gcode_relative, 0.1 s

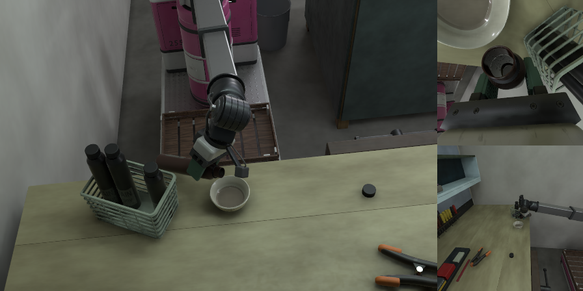R 988 -25 86, 11 -47 -88, 69 -60 40, 43. Camera 1716 48 1015, -65 -2 -76, 6 99 -8

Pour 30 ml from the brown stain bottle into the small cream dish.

G91 G1 X0.0 Y0.0 Z0.0 A0.0 B0.0 C0.0 S32.7
